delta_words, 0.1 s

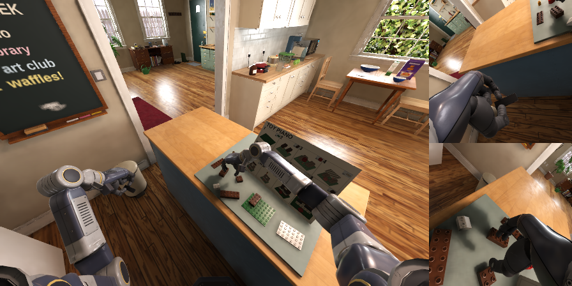R 86 618 473, 0 100 -1, -82 1 57, 45, tips 15 17 124, 23 76 125, 6 77 125, -10 40 65, -22 40 58. L -365 539 326, 0 100 0, -29 0 -96, 4, tips 18 -33 107, 19 -59 108, 6 -45 63, -10 -43 56, -22 -42 51. Base. Camera 1554, 0 66 75, 100 0 0

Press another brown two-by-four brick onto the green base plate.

R left 22 away 30 ccw 3 open 1t500499501i500500501m500499500r500500501l500500501 L right 0 tipleft 1 close 4t500495497i501507496m500500500r500500500l500500500 B500500500
